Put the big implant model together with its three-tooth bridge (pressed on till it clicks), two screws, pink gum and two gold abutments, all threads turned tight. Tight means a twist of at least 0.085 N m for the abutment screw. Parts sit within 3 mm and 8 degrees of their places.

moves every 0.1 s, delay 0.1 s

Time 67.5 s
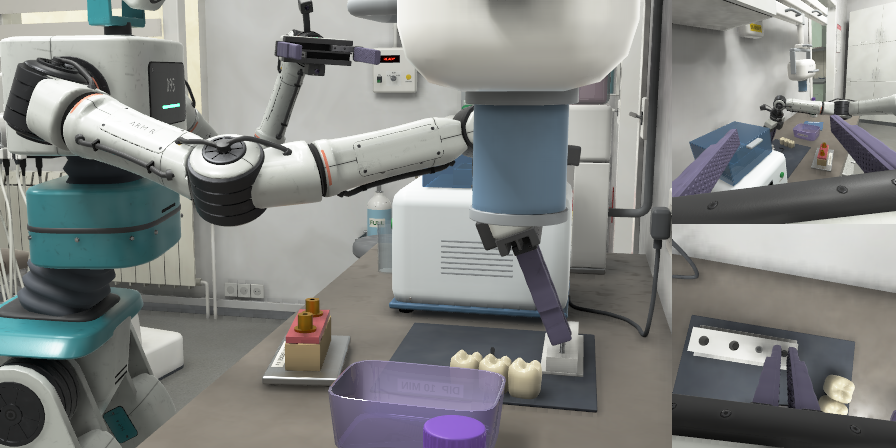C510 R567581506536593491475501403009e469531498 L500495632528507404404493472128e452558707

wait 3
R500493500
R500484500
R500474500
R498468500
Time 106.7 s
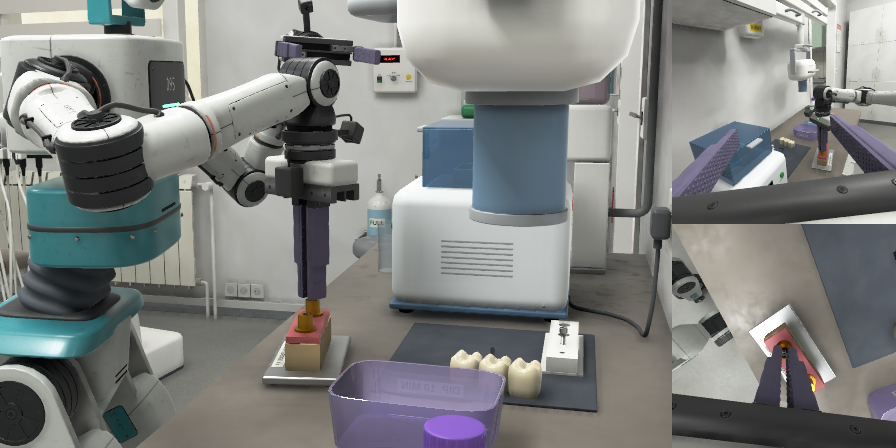C510 R491572524500600500559500419008e442523470 L500495632528507404404493472128e451558707

R500500500500554500500
R500500500500554500500
R500500500500555500500
R500500500500555500500
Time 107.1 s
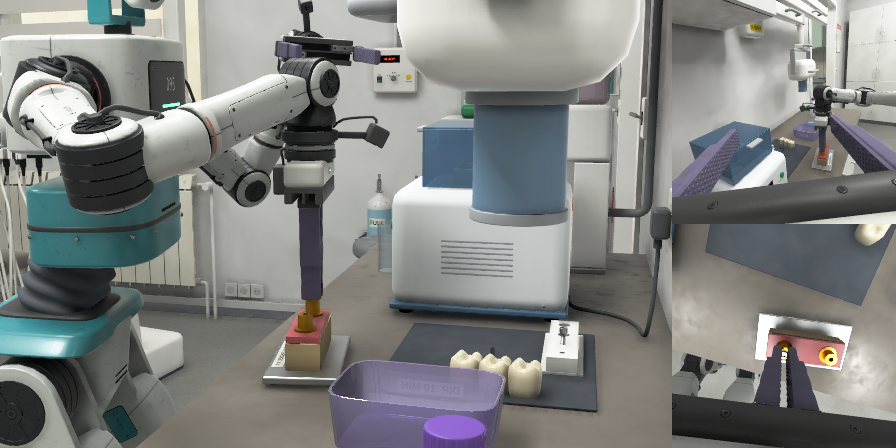C510 R491572524500600500480500402008e442524471 L500495632528507404404493472128e451558707

R500500500500555500500
R500500500500555500500e501497500
R500500500500555500500
R500500500500555500500
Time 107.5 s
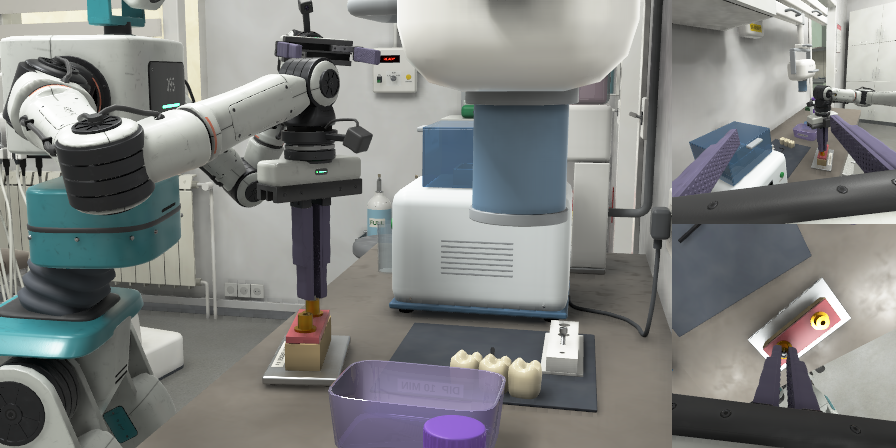C510 R491572524500600500414500449009e442524471 L500495632528507404404493472128e452558707

R500500500500554500500
R500500500500552500500
R500500500500546500500
R500500500500528500500
